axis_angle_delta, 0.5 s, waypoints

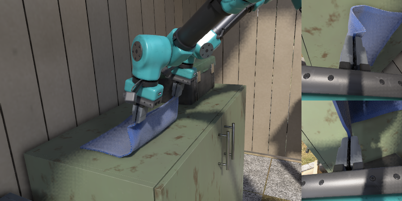R 650 -148 127, 26 -4 -97, 96 -14 26, 3. L 689 123 128, 26 -4 -97, 96 -13 26, 3. Camera 394 784 381, 35 -90 -28, -94 -34 -7

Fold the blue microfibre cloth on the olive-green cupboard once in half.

right position: 9.4 -1.5 -0.7; rotation: -0.15 -0.99 0.01 6.9; gripper: 0.0
left position: 9.3 -1.2 -0.8; rotation: -0.15 -0.99 0.00 6.7; gripper: 0.0
